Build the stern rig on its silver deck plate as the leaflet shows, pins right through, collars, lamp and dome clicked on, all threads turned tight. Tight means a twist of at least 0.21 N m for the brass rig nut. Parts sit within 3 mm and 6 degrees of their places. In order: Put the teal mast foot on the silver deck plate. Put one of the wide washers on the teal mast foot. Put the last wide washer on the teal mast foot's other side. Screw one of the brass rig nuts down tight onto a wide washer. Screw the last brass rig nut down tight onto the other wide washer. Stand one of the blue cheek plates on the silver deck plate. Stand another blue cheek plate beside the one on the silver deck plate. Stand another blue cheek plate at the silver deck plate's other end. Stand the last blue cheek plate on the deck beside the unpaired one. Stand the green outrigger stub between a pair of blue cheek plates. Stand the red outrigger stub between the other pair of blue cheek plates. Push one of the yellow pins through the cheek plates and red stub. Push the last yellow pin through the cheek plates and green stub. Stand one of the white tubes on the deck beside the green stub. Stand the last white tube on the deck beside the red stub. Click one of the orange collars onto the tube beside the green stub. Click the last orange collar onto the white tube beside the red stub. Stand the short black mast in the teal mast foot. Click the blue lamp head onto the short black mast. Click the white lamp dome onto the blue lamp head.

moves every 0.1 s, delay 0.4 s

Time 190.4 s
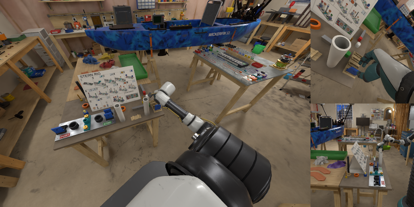C547 R504643390500600500464500593020t515529624i524564626m506564625r490541566l479539560e562614306 E459547

R500512499
R500506499
hold
R499499499
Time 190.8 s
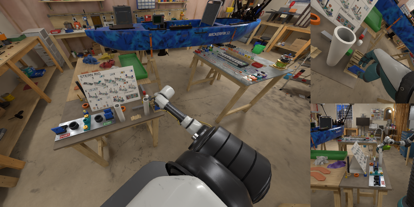C547 R504650390501600501464500593020t515529624i524564626m506564625r490541566l479539560e560617303 E459547

Rt500505500i500493500m500495500
hold
Ri500493499m500495500
Rt500504500i500493499m500495500
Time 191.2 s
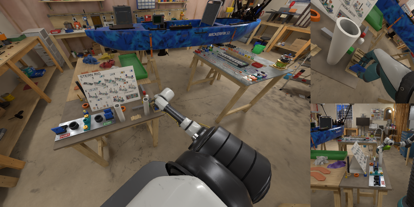C547 R505654390501600501464500593020t515529624i524564626m506564625r490541566l479539560e559618302 E459547

Rt500504500i500494500m500495500
Rt500504500i500495500m500495500
Rt500499500i499500500m500494500
Rt500504499i499496499m500498499
